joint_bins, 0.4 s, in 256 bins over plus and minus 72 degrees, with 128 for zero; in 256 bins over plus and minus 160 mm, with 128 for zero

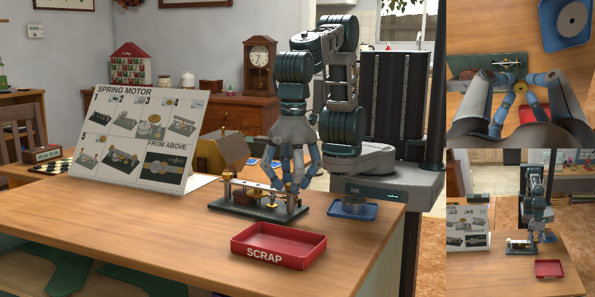R joints 17 -17 9 103 0 69 -39, 574 -51 85, 0 0 -100, 78 62 0, 37, tips 0 -28 157, 28 0 157, 0 28 157, -28 0 157. Torso joints 511. Base. Camera 1602 385 423, -84 -50 -23, -51 86 -1

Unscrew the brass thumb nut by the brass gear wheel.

116 145 127 130 129 128 207 59 128 128 128 128 128 128 128 128 128 128 128 128 128 128 128 128
